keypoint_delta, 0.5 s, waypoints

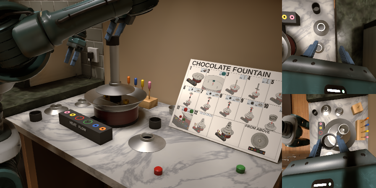R -107 119 1017, -43 87 23, 49 1 87, 48. L -350 275 1281, -34 90 -25, -59 0 81, 70. Base. Camera 487, 0 32 95, 100 -1 0

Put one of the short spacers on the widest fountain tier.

R500498567505500510495499493 L500500500500500500500500500
